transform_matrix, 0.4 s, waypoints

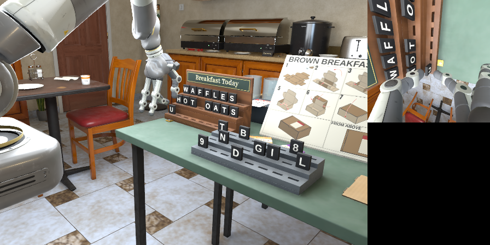R 746 213 98, 39 -4 -92, -92 8 -39, 22, tips 0 -24 176, 30 122 160, 0 22 179, -30 122 160. Base. Camera -73 -571 340, 72 63 -29, 66 -75 1
matrix: -0.089 -0.917 0.389 0.746 -0.996 0.081 -0.037 0.213 0.002 -0.390 -0.921 0.098; gripper: 0.022; thumb: 0.000 -0.024 0.176; index: 0.030 0.122 0.160; middle: 0.000 0.022 0.179; ring: -0.030 0.122 0.160
base: 0.000 0.000 0.000

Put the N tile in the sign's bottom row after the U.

matrix: -0.077 -0.928 0.364 0.685 -0.997 0.072 -0.029 0.072 0.000 -0.365 -0.931 0.127; gripper: 0.023; index: 0.030 0.125 0.157; middle: 0.000 0.022 0.178; ring: -0.030 0.125 0.157
